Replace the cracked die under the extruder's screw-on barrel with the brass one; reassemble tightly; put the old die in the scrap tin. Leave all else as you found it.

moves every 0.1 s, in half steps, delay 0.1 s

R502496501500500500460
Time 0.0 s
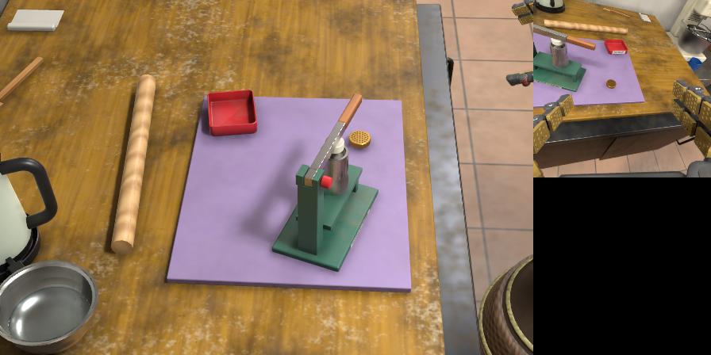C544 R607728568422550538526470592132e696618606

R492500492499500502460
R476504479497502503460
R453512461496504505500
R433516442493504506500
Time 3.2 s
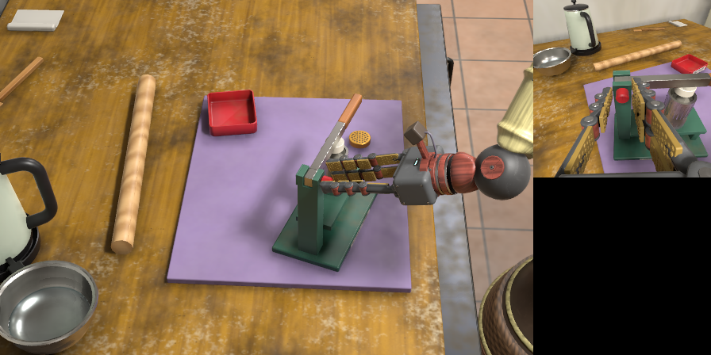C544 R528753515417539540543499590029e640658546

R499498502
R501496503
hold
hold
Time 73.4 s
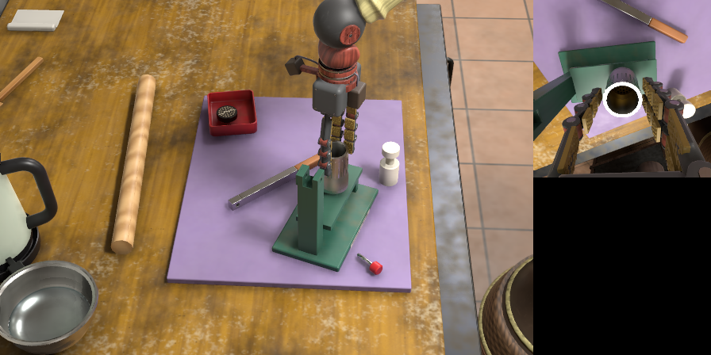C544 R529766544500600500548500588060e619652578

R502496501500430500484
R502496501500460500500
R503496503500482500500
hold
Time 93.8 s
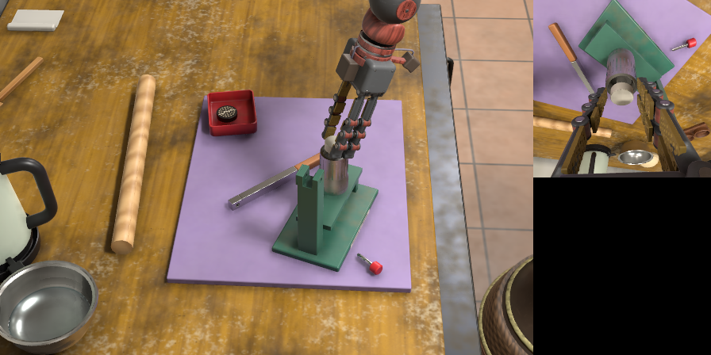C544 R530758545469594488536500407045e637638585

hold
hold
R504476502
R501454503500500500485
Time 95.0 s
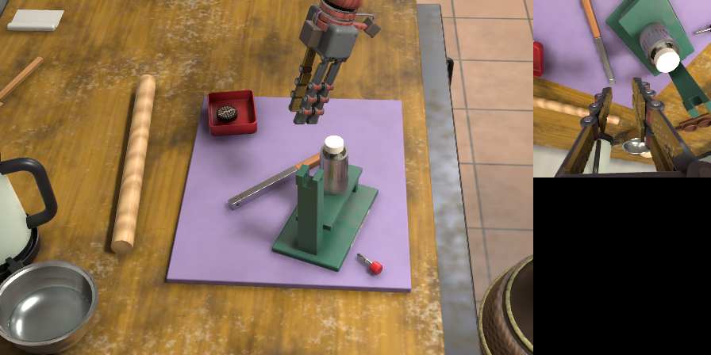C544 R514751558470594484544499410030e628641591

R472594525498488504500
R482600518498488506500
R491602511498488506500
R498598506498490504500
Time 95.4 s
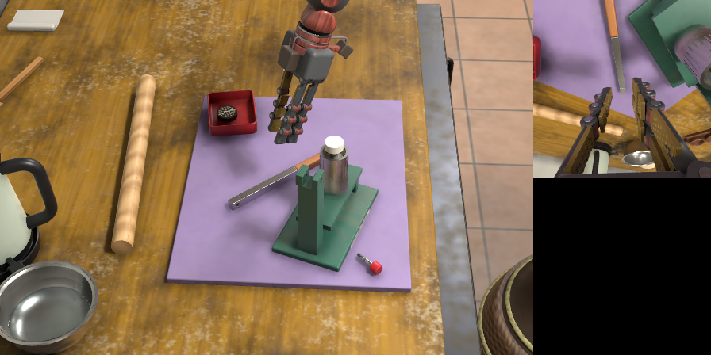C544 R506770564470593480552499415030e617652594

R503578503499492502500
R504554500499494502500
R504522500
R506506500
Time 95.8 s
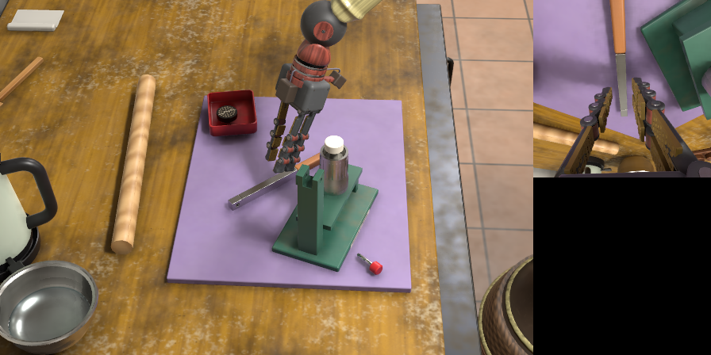C544 R505787565470593478557499418030e611661594

hold
hold
hold
hold
R502496501
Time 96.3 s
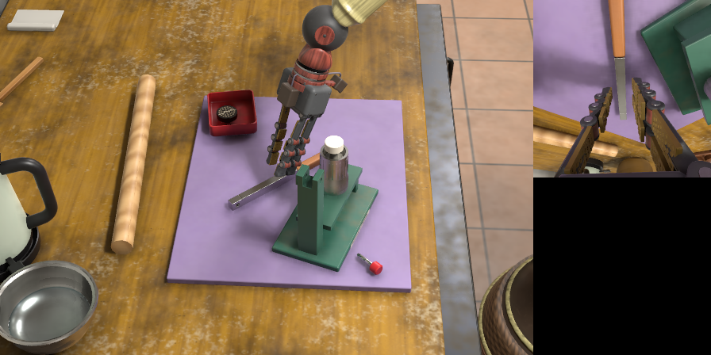C544 R505788565470593477557499418030e611662594

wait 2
R501512503
R501528503
R504534502
R502526501499500502477
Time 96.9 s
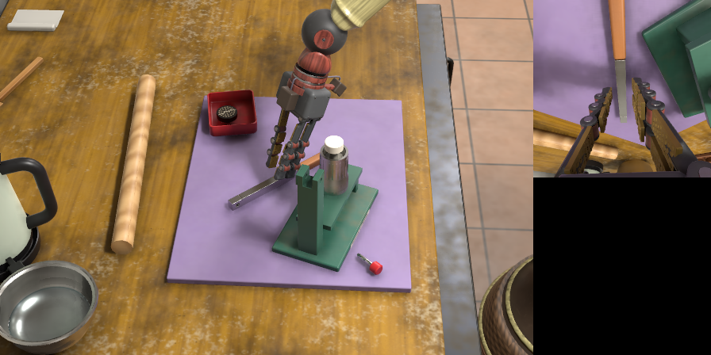C544 R505791565470593477557499418030e610664594

R502514501
hold
hold
hold
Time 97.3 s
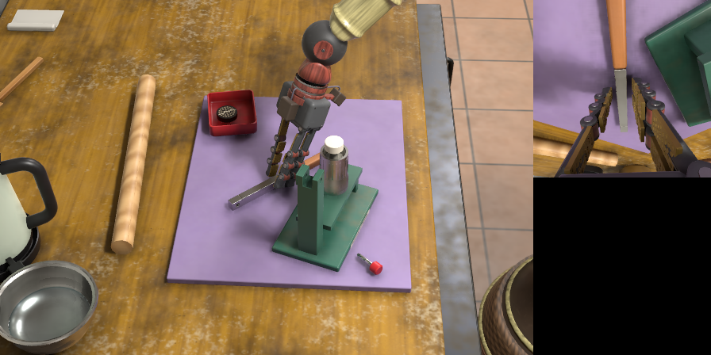C544 R505796565469592477557499418030e609666594

R504498502
hold
hold
hold
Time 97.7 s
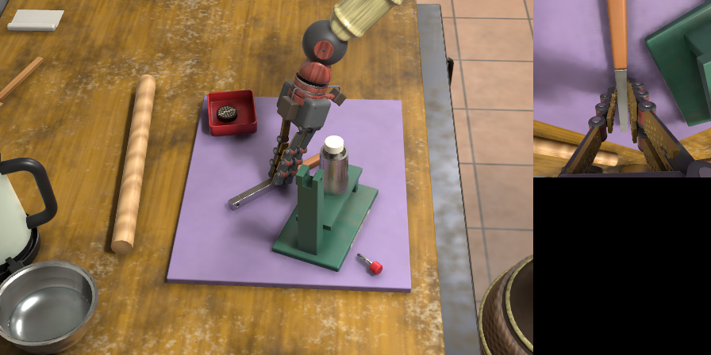C544 R505796565469592477557499418015e609666594

R502476501500498500500
R503452499501494503500
R503416497504488506500
R511398494506484507500
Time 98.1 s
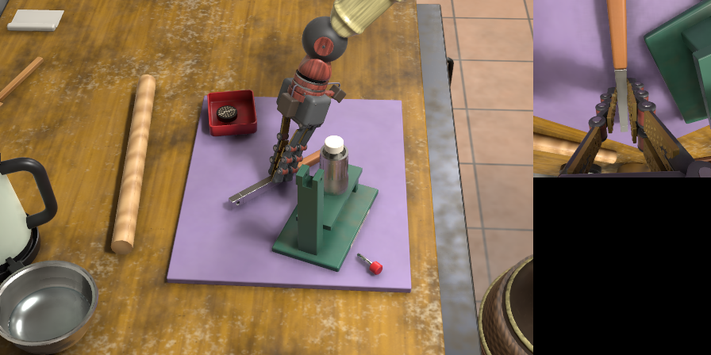C544 R505792565469592477559500419014e610664594

R518388488507480509500
R525390482507480509500
R531396476508480508500
R536400470508480508500
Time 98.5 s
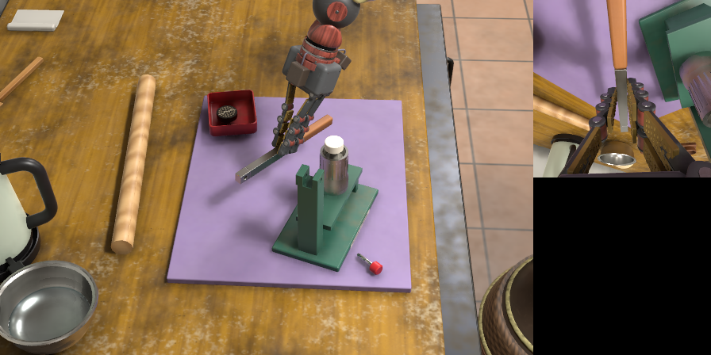C544 R507774563466591477568507427014e620651594

R544406462506478507500
R553412457506478507500
R559418453507478509500
R559424453509476510500
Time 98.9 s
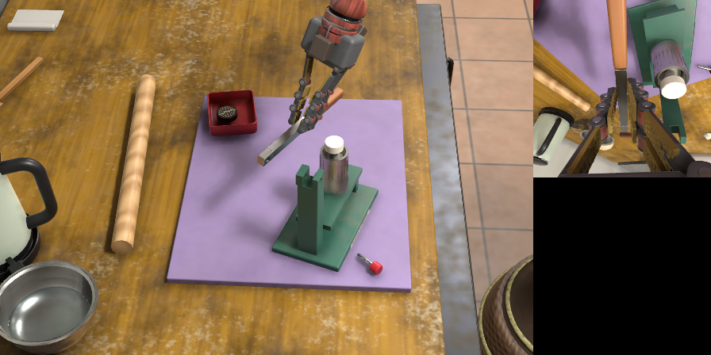C544 R515754555465591477577514438014e633640592

R553444455507476509500
R543468464506480507500
R529500477504484506500
R515518489503488503500
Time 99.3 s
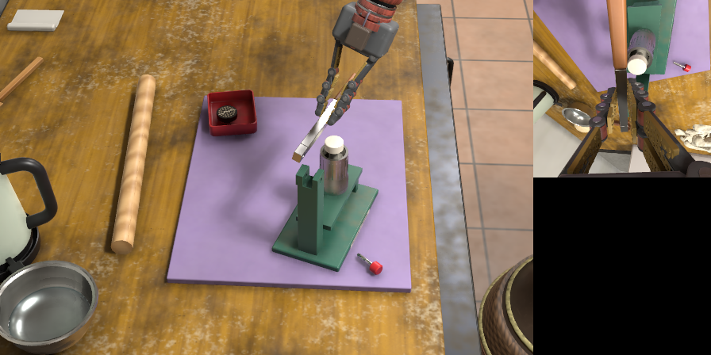C544 R527741545462589476585524453014e644633590

R507516499501494503500
hold
hold
hold
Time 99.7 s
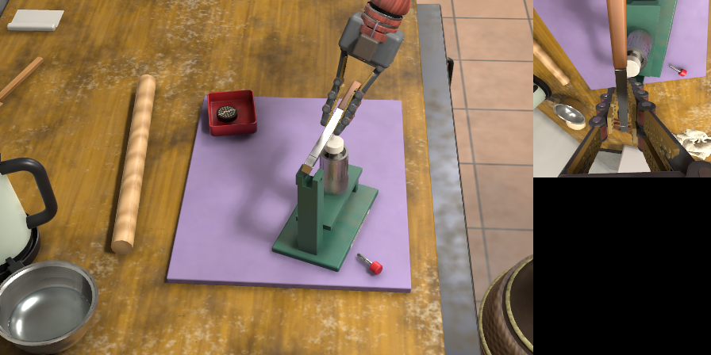C544 R529744543461589475588527460014e644633590

hold
R502496501
R502500501
R502506501
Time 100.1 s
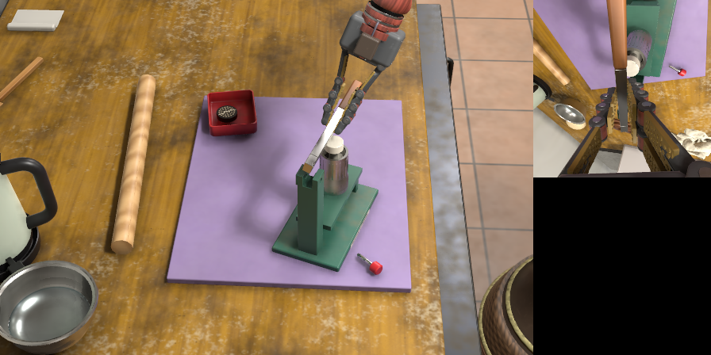C544 R529744543461589475587527460014e644633590

R504510502
R504508502
R506504500
R511500500501500498500
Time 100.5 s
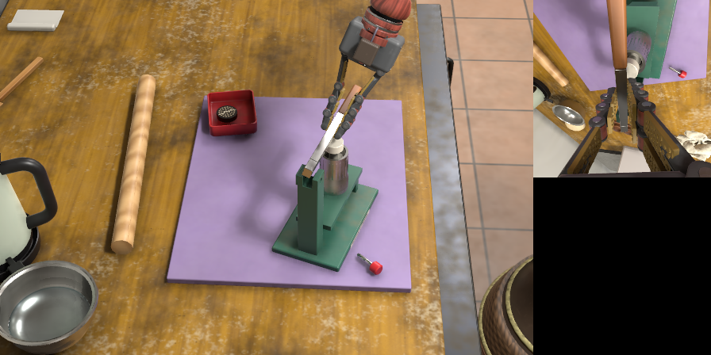C544 R529747543461589475587527460014e644634590

R511500500499500491500
R504500502492500482500
R498506504487500473500
R493510506485500468500
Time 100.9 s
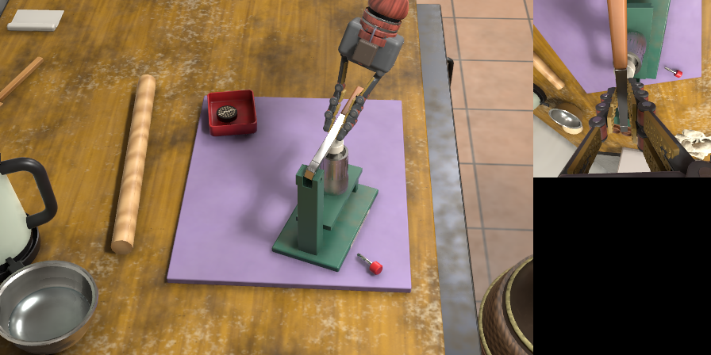C544 R530747542467590473589520458014e641635590

R494512504487500473500
R497508503493500486500
R502504505497500497500
R505502504
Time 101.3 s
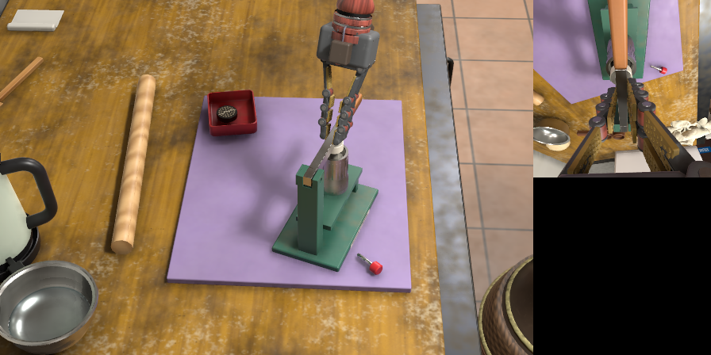C544 R528751543485592465591499458014e632640591

hold
hold
hold
R501498503
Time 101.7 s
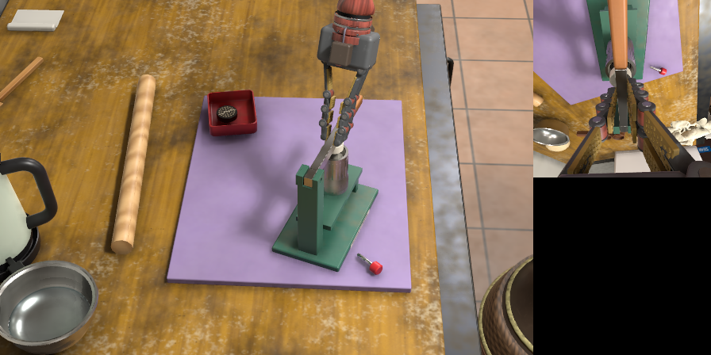C544 R529752543484592465591499458014e631641591

R501500503500500500512
hold
hold
hold
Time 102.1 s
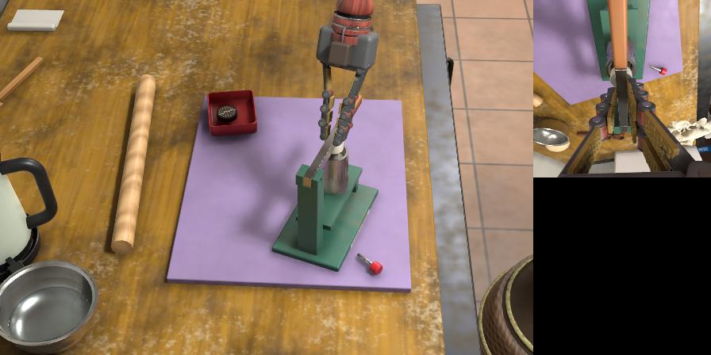C544 R528752543485592465591499458015e631641591

hold
hold
R504494502
hold
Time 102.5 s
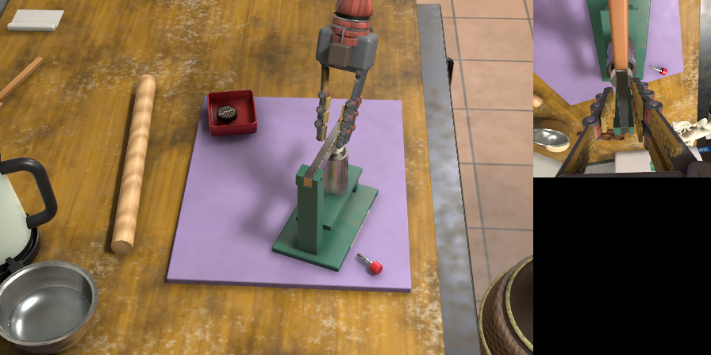C544 R528752543485592465591499458026e631641591

hold
hold
R504476502
R504456500502498501509
R508446492511490500500
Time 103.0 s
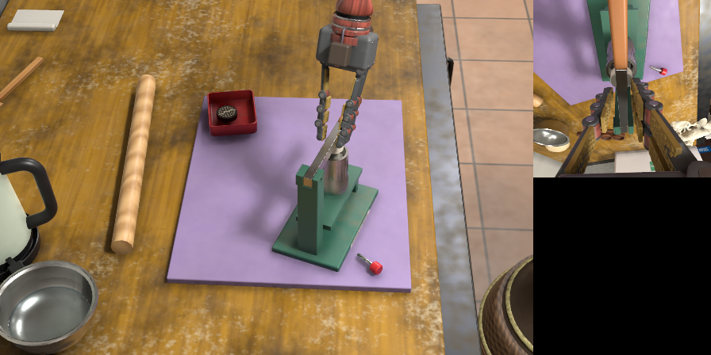C544 R528751543485592465591499458026e631640591

R512456486522482498500
R515474474529478499500
R518490466530478500500
R520500467530476500500
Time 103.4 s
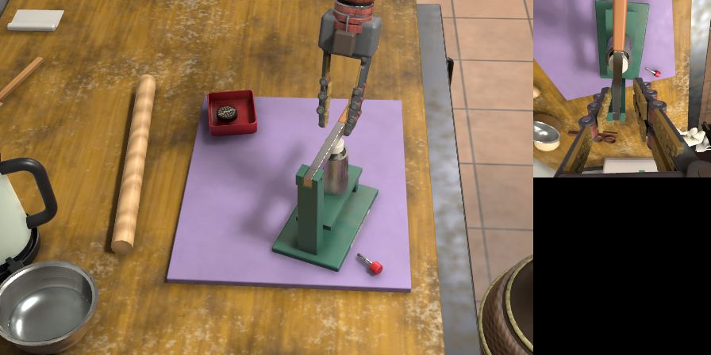C544 R530742540488596476595504468036e633639587

R519502469528476501500
R521506470528476501500
R520510467528478501500
R522516462530478500500
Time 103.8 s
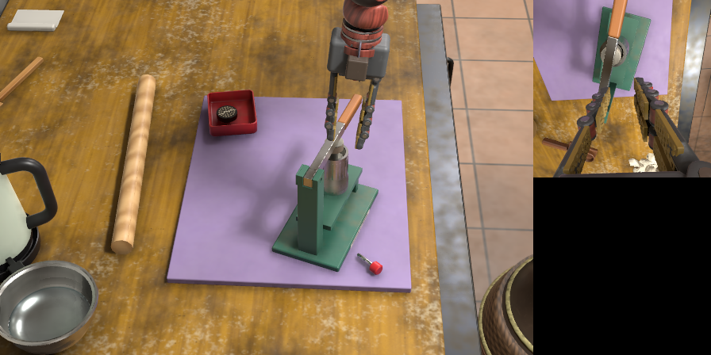C544 R533743533491599493598508484035e632641578

R524518458530476500500
R525522456529476499500
R527524457528478501500
R526526459528478501500
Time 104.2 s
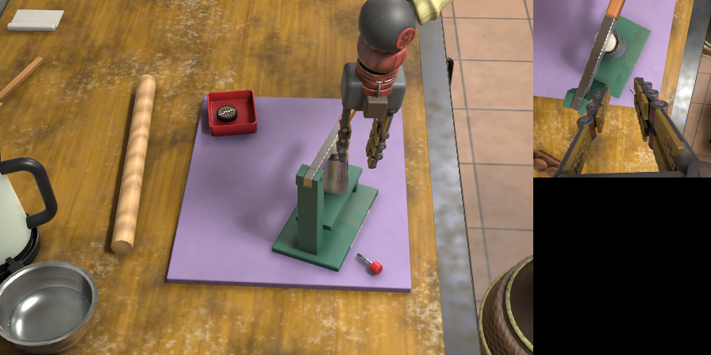C544 R538748523491598515599508506035e630647566

R525528461528476501500
R520532463529476499500
R518536466530476500500
R517540470530476501500
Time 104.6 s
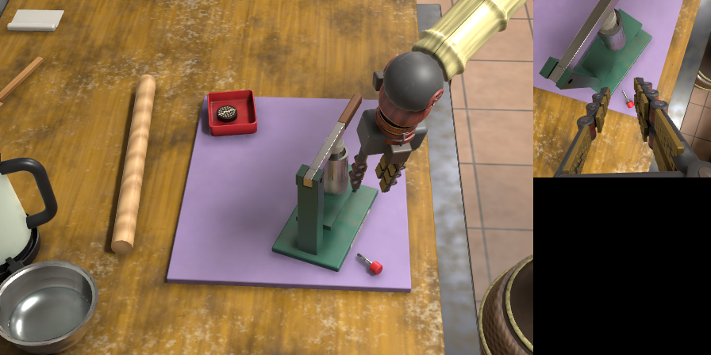C544 R542753515487594531597506522035e630655554

R518544473528478501500
R515542478528478501500
R511542483528476501500
R510542487528476501500
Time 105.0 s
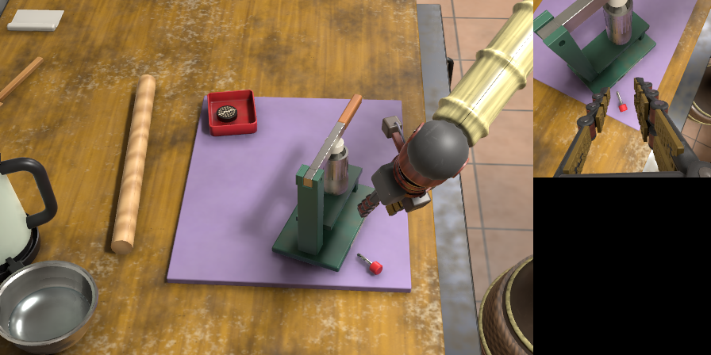C544 R545764508480584550591497541035e630666542

R511544489529476499500
R508546490529476499500
R508550492530476501500
R504552495530476501500
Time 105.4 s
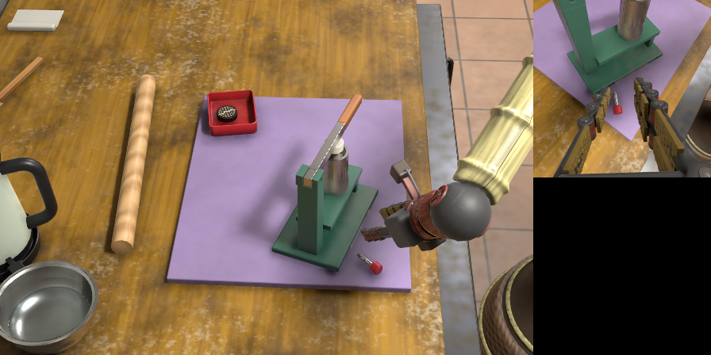C544 R546773505472574561584488553035e630678533

R503552497528476501500
R504548502523480501500
R504538502519484501500
R503520503513490501500
